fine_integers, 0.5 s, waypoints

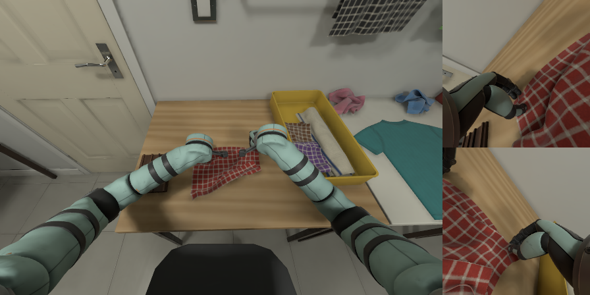R 514 -125 43, 4 -5 -100, 100 7 3, 0, tips 15 38 103, 18 47 105, 4 42 103. L 506 78 12, 2 4 -100, -97 -23 -2, 21, tips 13 -25 103, 18 -58 105, 3 -59 104. Base. Head 0 46. Camera 142 -1 550, 59 0 -81, 0 -100 0
51404,-12530,4260,21022,22515,-210,0,1476,3827,10262,1754,4684,10521,412,4231,10336,50641,7812,1168,-24313,19290,151,2062,1268,-2539,10322,1774,-5833,10486,321,-5889,10449,0,0,0,-10,7989

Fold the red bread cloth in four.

51439,-12500,4261,21023,22517,-215,0,1739,6516,8634,1636,2485,9391,391,3543,9946,50264,7764,608,-24304,19287,185,0,1514,-4739,9536,1683,-4031,9967,342,-4778,10219,-5,-2,-1,-10,7986
